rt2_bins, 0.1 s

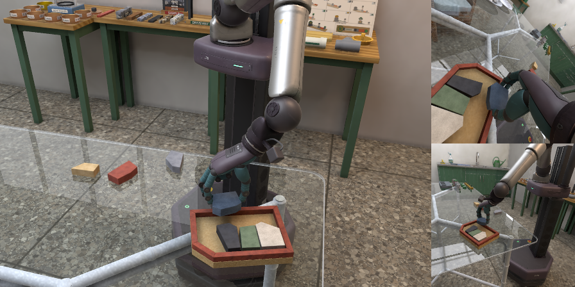R 525 293 79, 0 0 -100, 59 -81 0, 58, tips 15 10 124, 24 83 125, 7 83 125, -10 43 56, -22 42 51. Base. Camera 1150 682 659, -71 -48 -51, -57 82 2

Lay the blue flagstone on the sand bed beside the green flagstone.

0 128 133 127 128 128 123 139 128 128 128 128 128 128 128 128 128 128 128 128 128 128 128 128 128 128
